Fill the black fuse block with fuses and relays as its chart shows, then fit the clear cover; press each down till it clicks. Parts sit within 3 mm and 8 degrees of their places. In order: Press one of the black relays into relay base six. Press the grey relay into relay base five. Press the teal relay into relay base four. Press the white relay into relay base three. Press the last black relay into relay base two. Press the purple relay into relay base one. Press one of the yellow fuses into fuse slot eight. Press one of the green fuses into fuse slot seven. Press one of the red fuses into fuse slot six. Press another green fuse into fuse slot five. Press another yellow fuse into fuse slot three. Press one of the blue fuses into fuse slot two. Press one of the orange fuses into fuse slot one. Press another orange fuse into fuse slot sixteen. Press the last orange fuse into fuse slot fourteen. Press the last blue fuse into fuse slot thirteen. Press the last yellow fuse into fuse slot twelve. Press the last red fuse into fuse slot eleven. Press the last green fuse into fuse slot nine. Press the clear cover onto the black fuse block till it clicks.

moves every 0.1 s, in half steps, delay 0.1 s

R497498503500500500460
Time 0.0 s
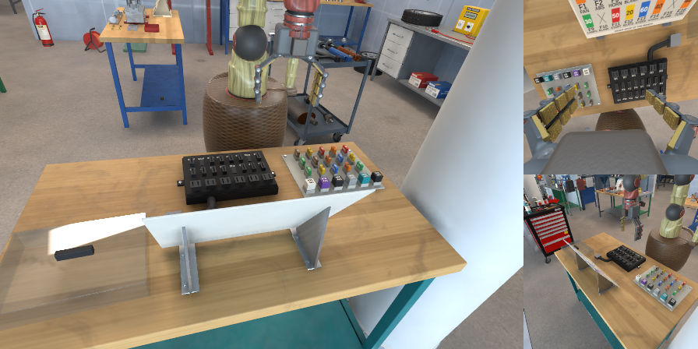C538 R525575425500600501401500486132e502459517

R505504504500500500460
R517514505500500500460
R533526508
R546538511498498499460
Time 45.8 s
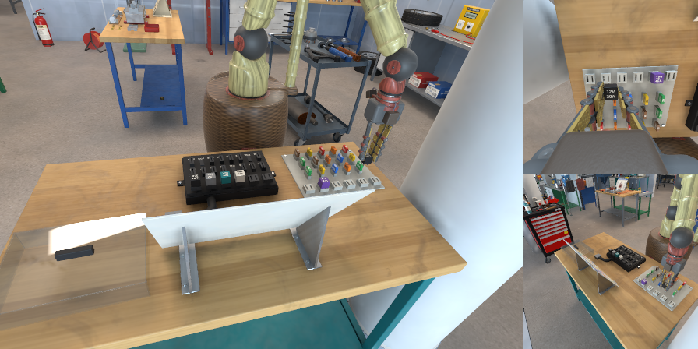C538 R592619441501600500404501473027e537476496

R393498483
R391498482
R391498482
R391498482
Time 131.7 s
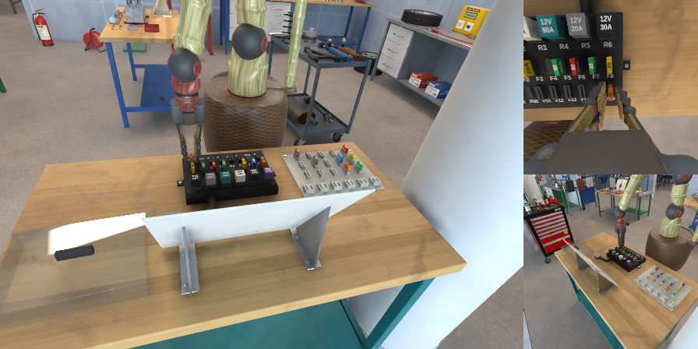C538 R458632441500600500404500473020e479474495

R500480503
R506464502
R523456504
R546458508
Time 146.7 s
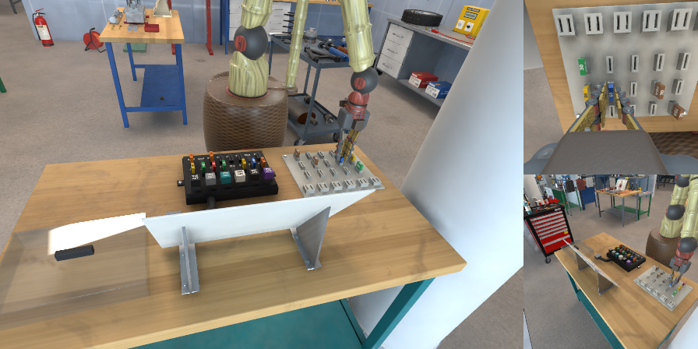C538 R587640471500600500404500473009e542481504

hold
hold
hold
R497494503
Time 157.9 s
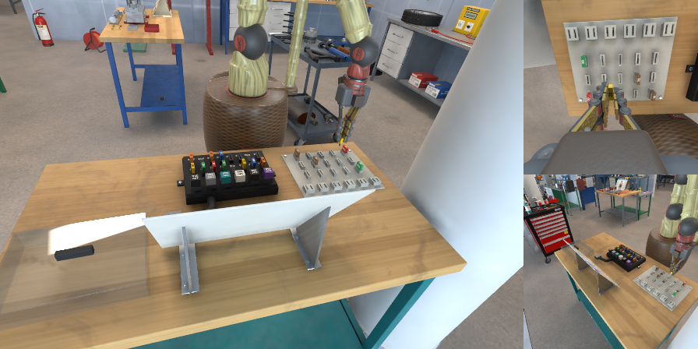C538 R576620469501600500404501473008e524469514

R388500479
R387500478
R385498479
R385498479
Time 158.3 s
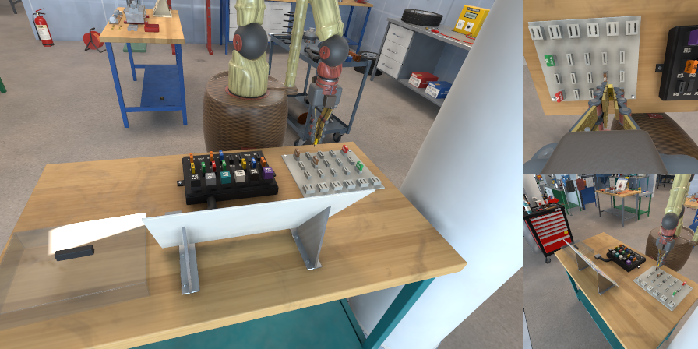C538 R553620464501600501404501473008e513467515

R387498478
R387498478
R387498478
R387498478
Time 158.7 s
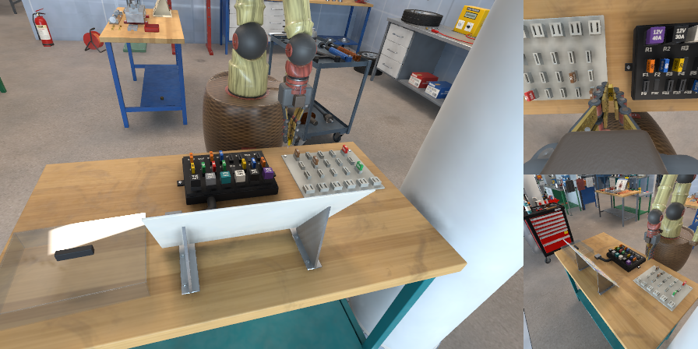C538 R530620459502600501404502473008e505466517

R385500479
R385500479
R385500479
R388502479
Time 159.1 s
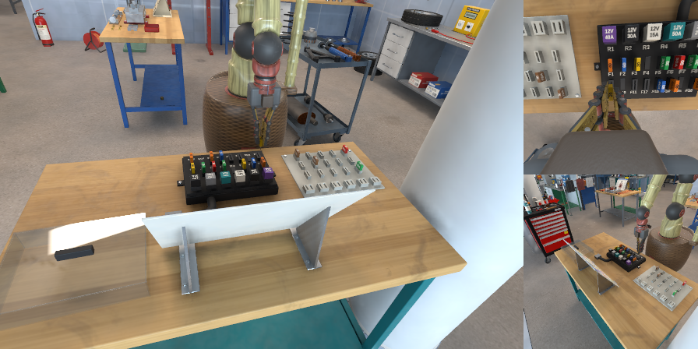C538 R506620454502600500404502473008e498466515

R401510482
R420518485
R450526490
R474526496499500504500
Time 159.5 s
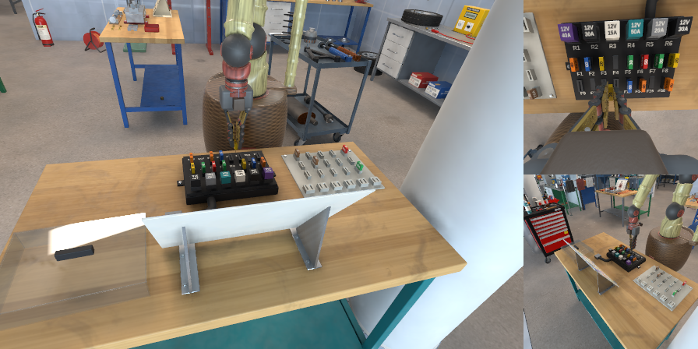C538 R490624450502600501404502473008e494468509

R492516501
hold
hold
R499498502
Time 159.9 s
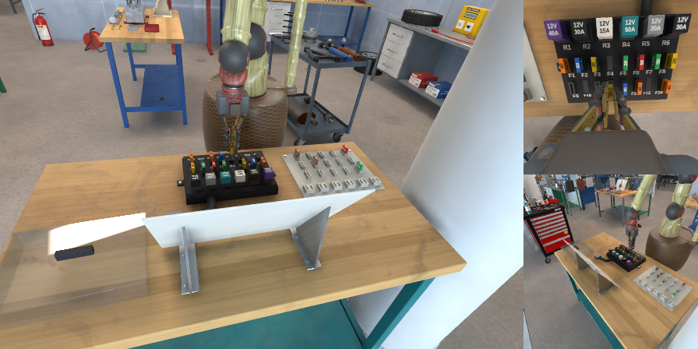C538 R489626450500600500404500473008e493468508

R499500502
R499504502
R499508502
R499512502
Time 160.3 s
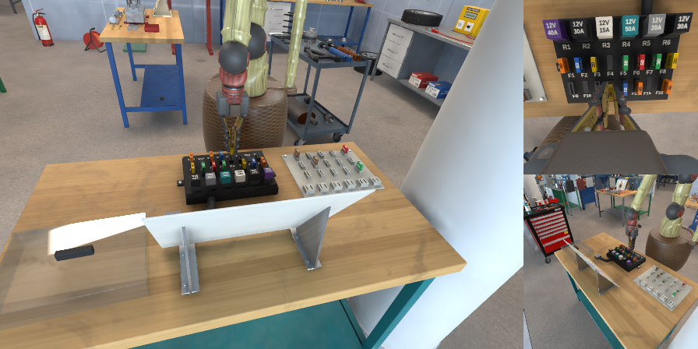C538 R489627450500600500404500473008e493469506

R499512502
R499514502
R499516502
R499522502
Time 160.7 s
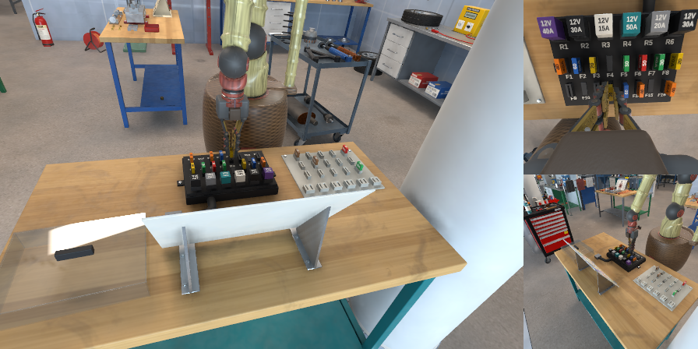C538 R489630450500600500404500473008e493471504

R499524504
hold
hold
R497506503
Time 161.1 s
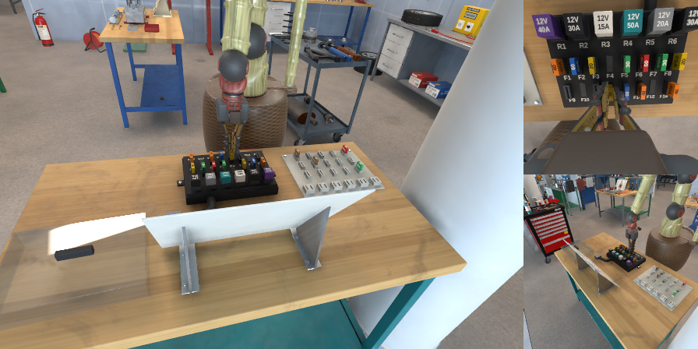C538 R489632450500600500404500473008e493471502

R499498502500500500512
R499496502
hold
hold
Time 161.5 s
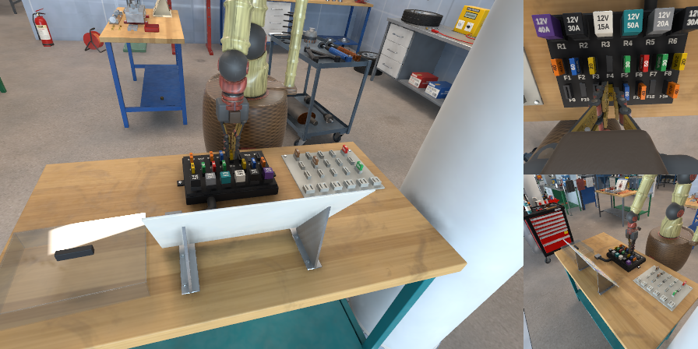C538 R489632450500600500404500473008e493471502

hold
hold
hold
hold
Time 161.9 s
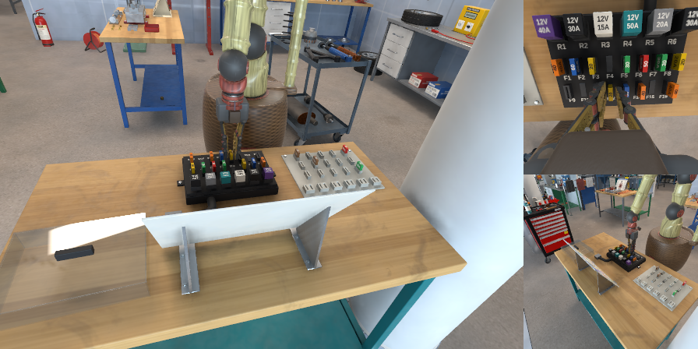C538 R489632450500600500404500473020e493471503

R499494504
R500482503
R503466503
R517458507
R535458515
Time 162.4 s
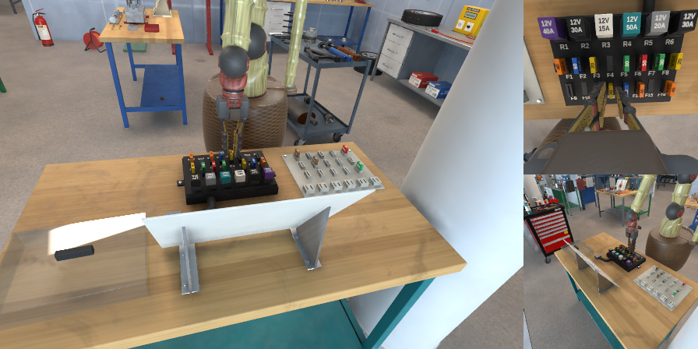C538 R489627450500600500404500474020e494468508

R564472524
R587486531
R600496535
R602500536
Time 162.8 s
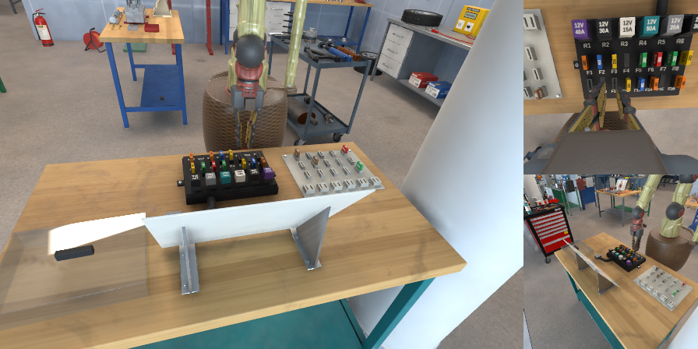C538 R504622456499600500404499474020e499466515

R602502536
R600500537
R600500537
R600500537
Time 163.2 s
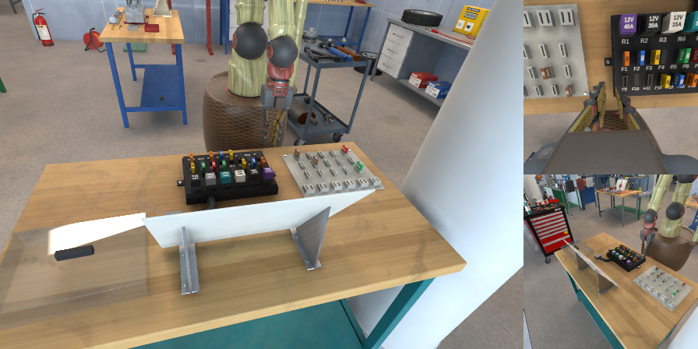C538 R526623463498600499404498474020e505466518

R602502536
R602502536502500494500
R602500536
R602500536
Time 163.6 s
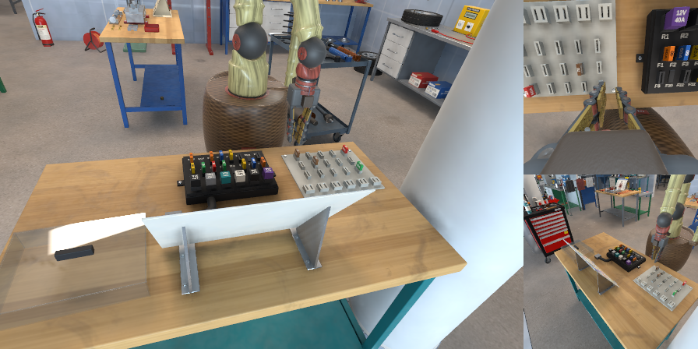C538 R547624471498600500404498474020e513467517

R600500537
R600500537
R602500536
R602502536
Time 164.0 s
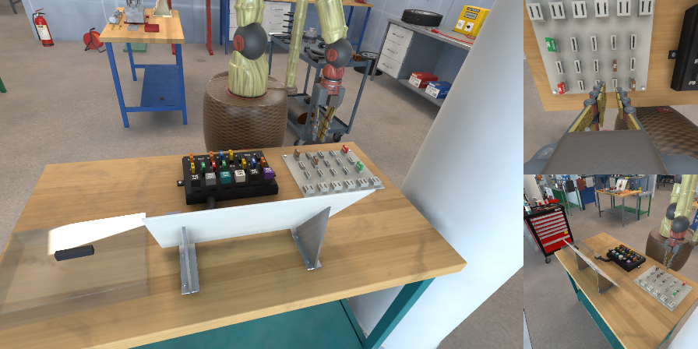C538 R569624478498600499404498474020e524469517

R602506536
R596512536
R578524529
R557536520
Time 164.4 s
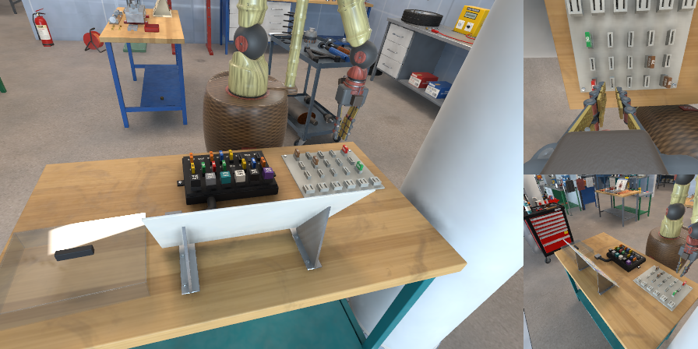C538 R590627485498600499404498473020e536474517

R530538511
R510530506
R500516503
hold
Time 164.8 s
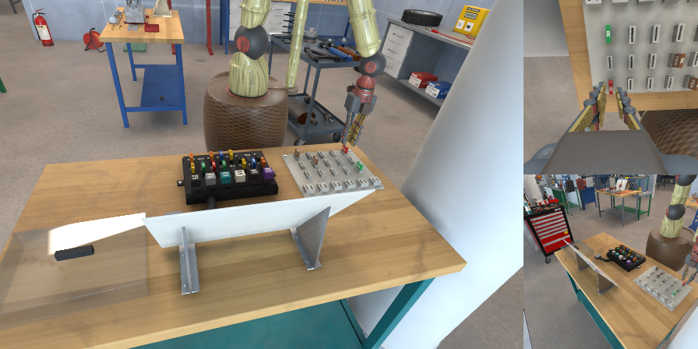C538 R596634488499600500404499474020e542478515

hold
hold
R497512500
R497524500
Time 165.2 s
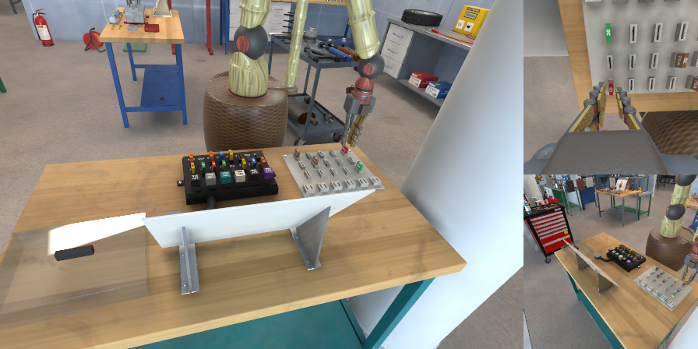C538 R596635488500600500404500474020e543478514

R497526500
R497518500
R499508502
R499500502
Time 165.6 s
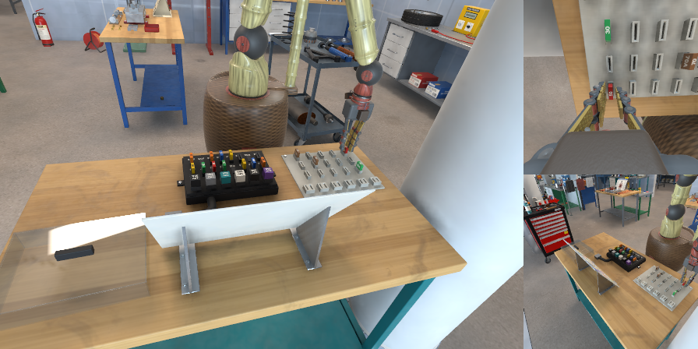C538 R595640487499600500404499474020e546481513

hold
R496496502498500499480
R499496502
hold
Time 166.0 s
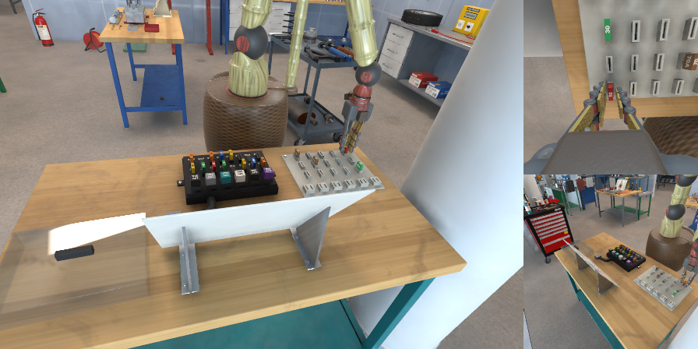C538 R595640487500600500404500474020e546481513

hold
hold
hold
hold
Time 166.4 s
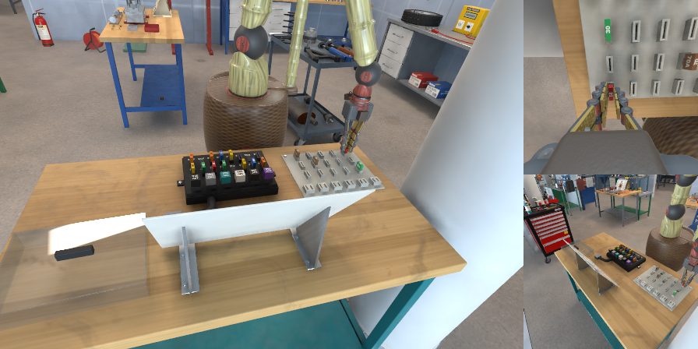C538 R596640487500600500404500474009e546481513

hold
hold
hold
R497494500
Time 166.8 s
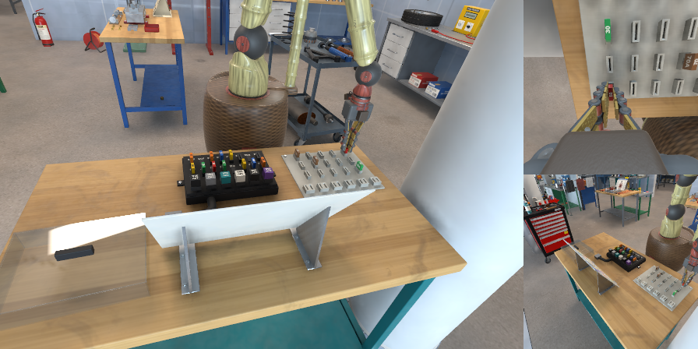C538 R595640487500600500404500474008e546481513

R496480502
R496460502
R496438502
R487426499
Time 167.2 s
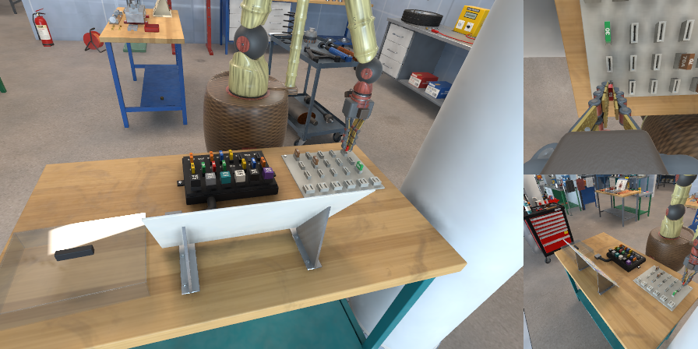C538 R595635487500600499404500474008e541477515

R461426490
R432438477
R407462469
R394482466
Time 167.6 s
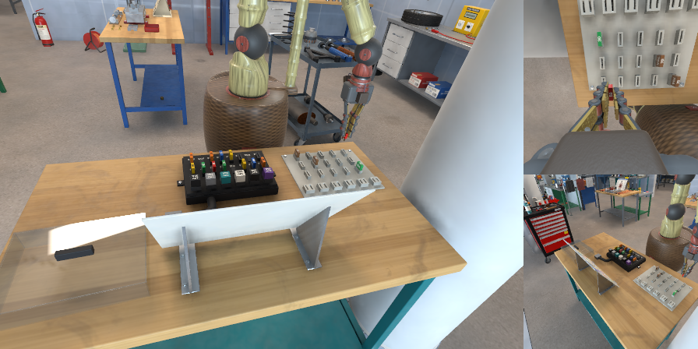C538 R586621484501600500404501473008e526469519

R390494465
R388498463
R388498463
R387498465
